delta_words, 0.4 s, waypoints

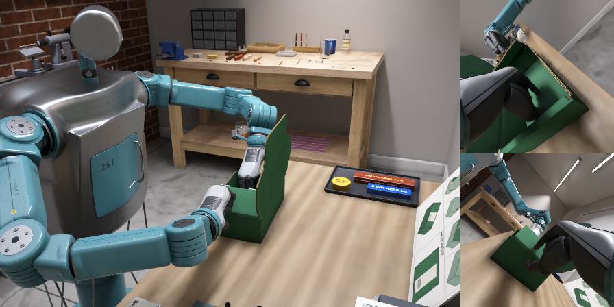R -25 488 783, 28 73 62, 23 -68 69, 20, tips 15 22 124, 15 69 125, 6 44 74. L 38 545 941, 9 100 -4, 35 1 94, 22, tips 15 -22 125, 15 -73 126, 6 -44 74. Base. Camera 563, -2 40 92, 100 4 0

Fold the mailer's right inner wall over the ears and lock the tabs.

R right 3 down 3 away 2 tipaway 0 open 2t500500500i500505501m500500500 L down 18 away 1 tipleft 1 close 1t501499501i499498500m500500499 B500500500
